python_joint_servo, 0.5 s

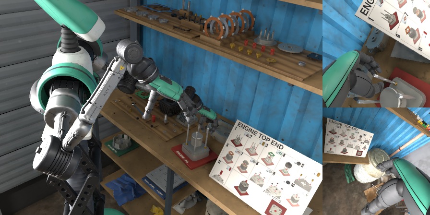R joints -5 81 58 115 91 -107 19, 316 -424 566, 0 0 -100, 100 1 0, 96, tips 15 -12 123, 21 106 124, 4 106 125, -13 107 122, -28 104 102. L joints 43 11 -45 74 13 -68 35, 601 46 164, 4 3 -100, -99 10 -4, 20, tips 15 -29 124, 24 -64 125, 7 -64 126, -10 -40 66, -21 -39 59. Torso joints 446. Base. Camera 194 -1149 1038, 12 84 -52, 99 -12 5
right.servo_j([-0.092, 1.419, 1.015, 2.014, 1.595, -1.863, 0.326])
right.gripper.move(0.096)
right.move_thumb(0.015, -0.012, 0.123)
right.move_index(0.021, 0.106, 0.124)
right.move_middle(0.004, 0.106, 0.125)
right.move_ring(-0.013, 0.107, 0.122)
right.move_little(-0.028, 0.104, 0.102)
left.servo_j([0.748, 0.191, -0.782, 1.292, 0.225, -1.183, 0.602])
left.gripper.move(0.020)
left.move_thumb(0.015, -0.029, 0.124)
left.move_index(0.024, -0.064, 0.125)
left.move_middle(0.007, -0.064, 0.126)
left.move_ring(-0.010, -0.040, 0.066)
left.move_little(-0.021, -0.039, 0.059)
torso.move(0.446)
base.move(0.000, 0.000, 0.000)

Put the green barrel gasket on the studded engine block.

left.servo_j([0.781, 0.196, -0.760, 1.347, 0.249, -1.266, 0.585])
left.gripper.move(0.021)
left.move_thumb(0.015, -0.028, 0.124)
left.move_middle(0.007, -0.065, 0.125)
left.move_little(-0.021, -0.038, 0.059)
